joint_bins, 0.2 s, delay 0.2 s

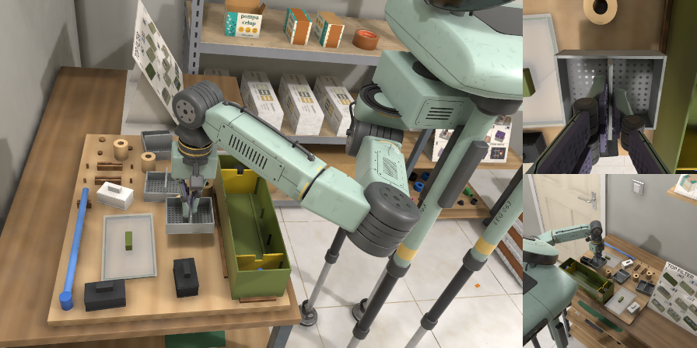R joints -71 100 76 112 -105 -99 47, 653 103 133, 0 0 -100, -100 2 0, 3. Torso joints 606. Base. Camera 730 754 779, -24 -74 -63, -97 18 16

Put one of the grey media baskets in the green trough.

123 141 121 145 108 133 111 0 127 128 128 128
